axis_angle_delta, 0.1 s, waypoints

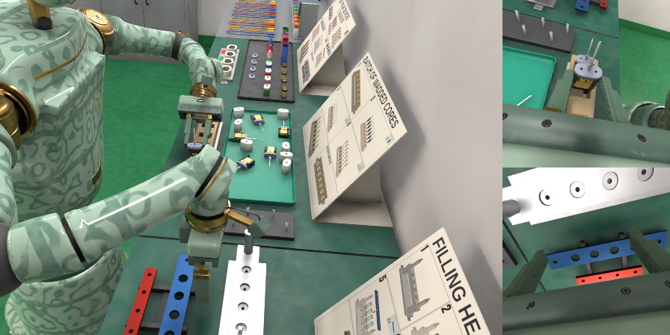R 508 -355 100, 0 0 -100, 0 -100 0, 110. L 418 31 104, 0 -86 -52, -100 0 0, 34. Base. Camera 581 -816 678, -2 80 -60, 100 6 5

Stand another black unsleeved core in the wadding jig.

right position: 0.1 0.0 0.0; rotation: 0.91 -0.16 0.39 0.1
left position: 0.0 0.0 -3.5; rotation: 0.79 0.12 0.60 0.2; gripper: 2.8
base: 0.0 0.0 0.0
